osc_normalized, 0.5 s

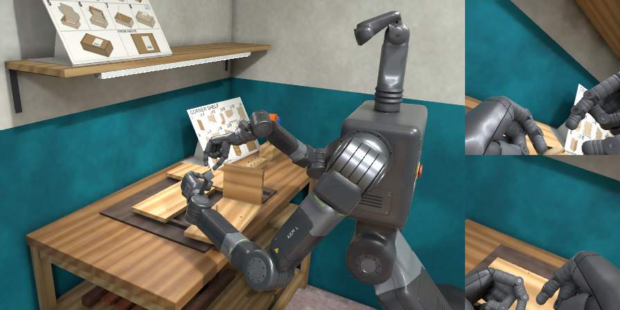R 539 -64 196, 21 37 -91, 98 -2 22, 8, tips 15 30 124, 15 64 126, 6 44 75, -10 41 66, -21 39 60. L 554 -51 146, 1 -99 -17, -97 3 -26, 0, tips 18 -35 106, 20 -53 108, 6 -44 68, -10 -42 61, -21 -40 54. Base. Camera -106 1038 689, 43 -84 -34, -88 -47 3

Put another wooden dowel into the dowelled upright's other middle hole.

[0.003, -0.033, -0.005, 0.147, 0.007, 0.046, 0.82, 0.000, 0.000, 0.000, 0.000, 0.000, 0.000, 0.000, 0.000, 0.000, 0.000, 0.000, 0.000, 0.000, 0.000, 0.000, 0.001, 0.000, -0.001, 0.000, 0.000, 0.000, 0.99, 0.000, 0.000, 0.000, 0.000, 0.000, 0.000, 0.000, 0.000, 0.000, 0.000, 0.000, 0.000, 0.000, 0.000, 0.000, 0.000, 0.000, 0.000]
